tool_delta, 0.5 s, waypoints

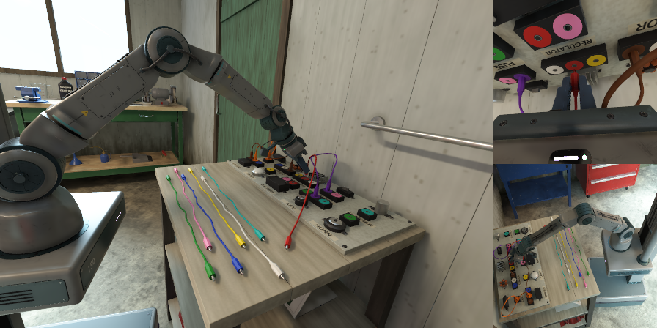R 229 250 750, 61 78 13, -21 0 98, 12. Base. Camera 318, 2 31 95, 100 -7 0

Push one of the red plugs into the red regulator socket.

R510501514500500501489 B500500500
